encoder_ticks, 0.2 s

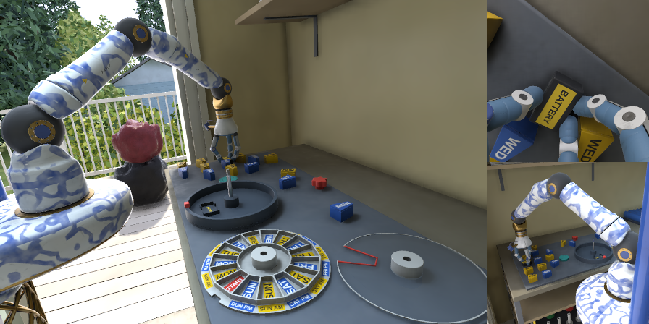R joints -12 49 -5 77 4 54 20, 614 84 33, 0 0 -100, 97 -24 0, 24, tips 0 -34 146, 11 7 146, -11 7 146. Torso joints 489. Base. Camera 44 -768 318, 57 77 -29, 78 -62 -10
1912,2601,1989,2929,2098,2663,2270,24,0,-34,146,11,7,146,-11,7,146,489,0,0,2048

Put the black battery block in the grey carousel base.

1912,2582,1988,2929,2097,2682,2271,9,0,-22,143,7,-1,143,-7,-1,143,489,0,0,2048
